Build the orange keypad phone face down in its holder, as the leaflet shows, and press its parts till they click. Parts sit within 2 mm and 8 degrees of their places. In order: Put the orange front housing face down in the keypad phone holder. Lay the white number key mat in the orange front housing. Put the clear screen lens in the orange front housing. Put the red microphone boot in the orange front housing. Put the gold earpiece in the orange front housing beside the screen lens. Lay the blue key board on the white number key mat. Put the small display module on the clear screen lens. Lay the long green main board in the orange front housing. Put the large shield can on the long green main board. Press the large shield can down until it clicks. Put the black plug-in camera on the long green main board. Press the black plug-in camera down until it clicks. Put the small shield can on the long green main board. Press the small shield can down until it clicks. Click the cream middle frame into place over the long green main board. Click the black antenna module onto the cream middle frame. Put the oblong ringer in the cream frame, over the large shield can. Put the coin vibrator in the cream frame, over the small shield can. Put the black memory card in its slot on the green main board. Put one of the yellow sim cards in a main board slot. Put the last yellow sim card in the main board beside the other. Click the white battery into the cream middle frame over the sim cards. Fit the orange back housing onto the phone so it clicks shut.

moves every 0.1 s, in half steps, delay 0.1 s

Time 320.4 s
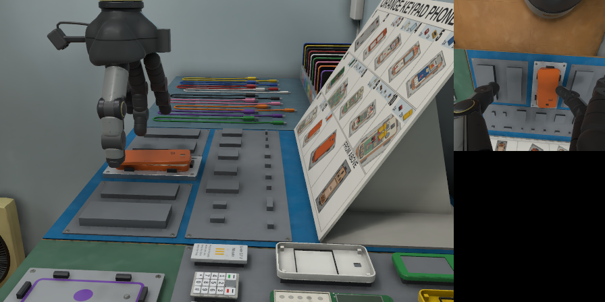C520 R465552412500600496505504600109t500429676i530625657m500561678r470624657e399388411

R512504522502494499500t500508500m500489500
R510504522502494499500t500509500m500488500
R512502522502496499500t500509499m500488500
R512502522502496499500t500509499m500488500
R513502523504494499500t500509500m500489500
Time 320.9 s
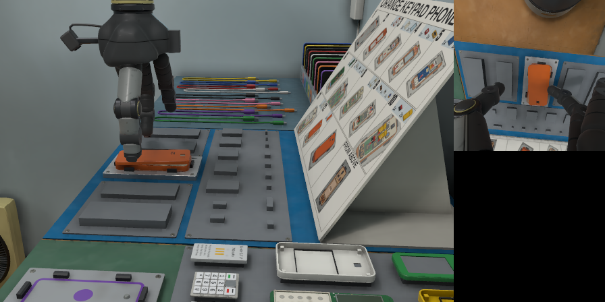C520 R467553417500600498501502600083t500439676i530625657m500545678r470624657e401389412

R513502523t500509500m500489500
R512504522502496499500t500509500m500488500
R509504518502496499500t500510500m500494500
R505502511t500511500m500495500
R504500505500498500500t500512500
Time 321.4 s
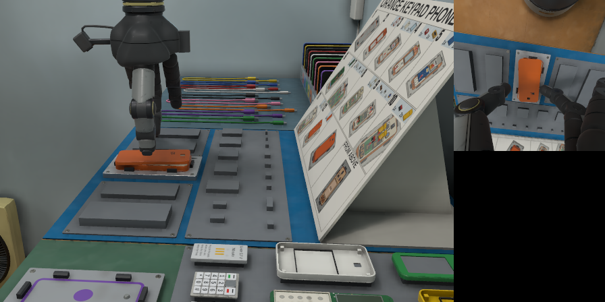C520 R470554423500600500497500600054t500454676i530625657m500531678r470624657e402391412

Rt500512500
Rt500512500
Rt500507498i500499501m500488496r500498502
Rt500501500i500500499m500499500r500501500
Rt500502500m500502500
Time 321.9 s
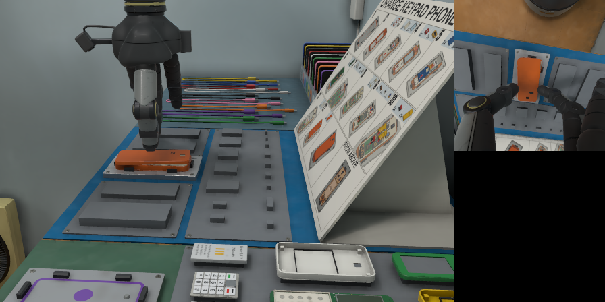C520 R471554423500600499496501600033t500467675i530624657m500523677r470624658e403391413

Rt500502501
R500500500i500503497
Rt500502500i500503497
Ri500503497
hold
R500508500i500503497
R500516500i500503497
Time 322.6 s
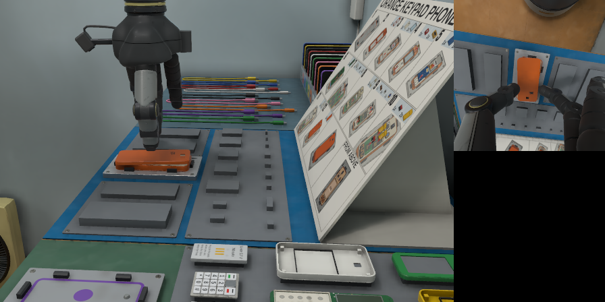C520 R471554423500600499496501600036t500469676i530619662m500528678r470624657e403391413

R500522500i500503497
R500520500i500504497
R498516501
R500510500
R500506500i500505496
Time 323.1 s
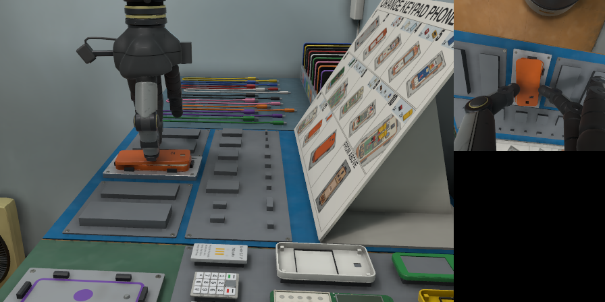C520 R471559423500600499496501600036t500469676i530619662m500528678r470624657e405394413

Ri500505496
R500502500
hold
Ri500502498
hold
Rt500502500i500502498m500499500
Rt500505500m500496500
